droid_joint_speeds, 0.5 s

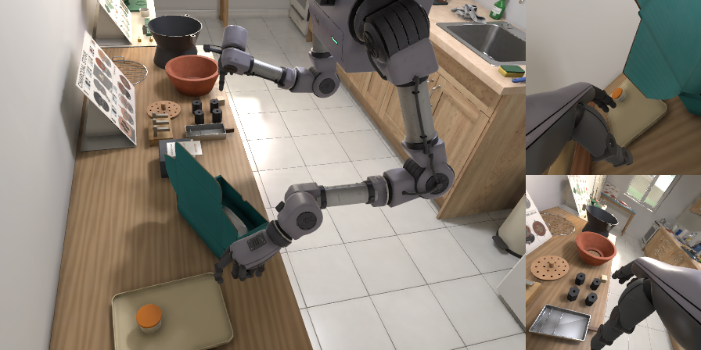R joints -16 -6 126 -45 -106 90, 274 -363 1038, 13 -3 -99, -23 -97 0, 96, tips 15 -12 123, 26 105 124, 5 106 125, -16 106 122, -40 102 103. L joints -29 17 114 -3 -39 16, 358 368 932, 17 12 -98, -99 -2 -17, 80, tips 15 0 125, 25 -94 126, 5 -96 125, -11 -40 66, -27 -38 59. Torso joints 709. Base. Camera 503 900 1748, -23 -71 -67, -97 24 8

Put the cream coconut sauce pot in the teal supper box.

[0.00, 0.00, 0.00, 0.00, 0.00, 0.00, 0.00, 0.000, 0.000, 0.000, 0.000, 0.000, 0.000, 0.000, 0.000, 0.000, 0.000, 0.000, 0.000, 0.000, 0.000, 0.000, 0.42, 0.14, -0.34, 0.84, 0.18, -1.21, 0.17, -0.001, 0.007, -0.001, 0.001, -0.005, -0.001, 0.000, 0.002, 0.000, 0.000, 0.000, 0.002, 0.000, 0.000, 0.000, 0.000, 0.000, 0.000, 0.000]
